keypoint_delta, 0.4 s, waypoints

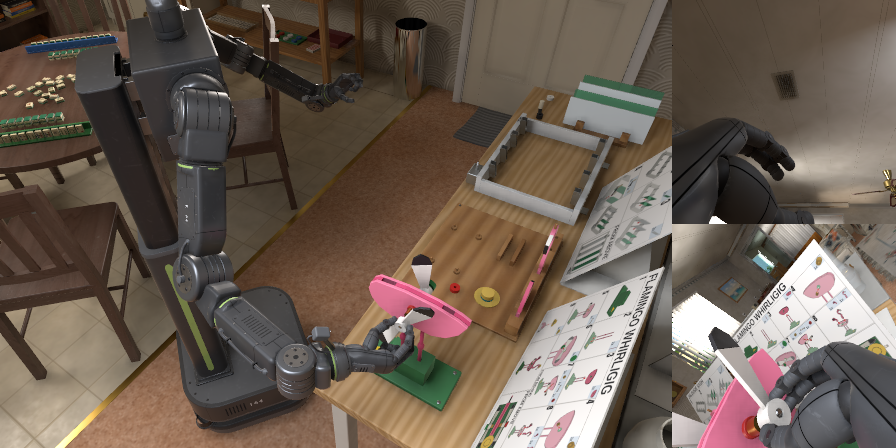R 83 762 509, 58 0 81, 80 20 -57, 16, tips 13 24 104, 20 54 105, 5 53 106, -9 36 47, -18 35 43. L 23 760 1333, 53 0 -85, -39 89 -24, 36, tips 13 -15 105, 20 -64 106, 5 -64 106, -8 -34 55, -18 -33 50. Base. Camera 981, -3 70 71, 100 4 0

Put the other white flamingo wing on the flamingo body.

R508500510512503491488497508t501510497i499493498m500495497r500500500l500500500 L500500500502496501498504499t501500500i500500500m500500500r500500500l500500499 B500500500
